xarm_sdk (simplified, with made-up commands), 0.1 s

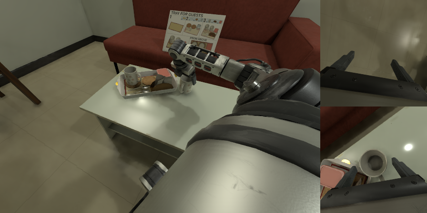R 399 -563 96, -2 -47 -88, -100 4 1, 101. L 350 685 208, 25 8 -97, 34 -94 1, 107. Base. Head -45 48. Camera 96 -56 499, 47 -47 -74, -71 -71 0
right.set_servo_cartesian([399.3, -563.2, 96.0, 179.6, -27.8, -92.0])
right.set_gripper_position(783)
left.set_servo_cartesian([349.9, 684.7, 208.2, 179.5, -15.1, 20.2])
left.set_gripper_position(823)
base.move(0.0, 0.0, 0.0)
head.move(-45.1, 48.1)

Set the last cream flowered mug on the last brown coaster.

right.set_servo_cartesian([398.4, -571.8, 79.6, 179.7, -27.9, -91.9])
base.move(-0.1, 0.0, 0.0)
head.move(-44.9, 48.1)
